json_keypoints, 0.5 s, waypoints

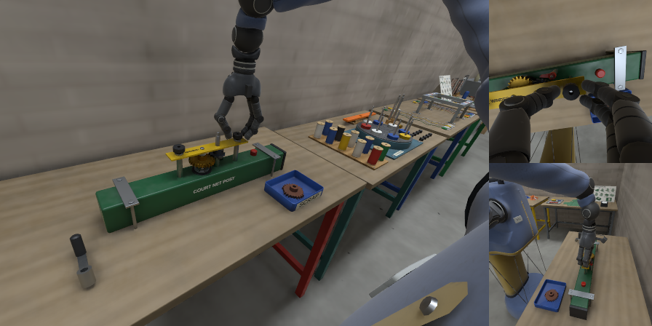R 681 -247 183, 0 0 -100, -22 -98 0, 36, tips 0 -30 177, 15 29 178, -15 28 178. Camera 152 163 472, 65 -56 -51, -60 -79 11
{"arm": {"points": [680.9, -246.9, 302.9, 687.0, -220.1, 182.8, 674.8, -274.5, 183.0], "thumb": [0.0, -29.8, 176.7], "index": [15.2, 28.8, 178.3], "middle": [-15.2, 28.3, 178.1]}}

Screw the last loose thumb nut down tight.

{"arm": {"points": [679.0, -247.9, 300.9, 664.5, -231.3, 180.9, 693.5, -264.8, 180.9], "thumb": [0.0, -24.7, 176.7], "index": [15.2, 21.9, 178.3], "middle": [-15.2, 23.3, 178.1]}}
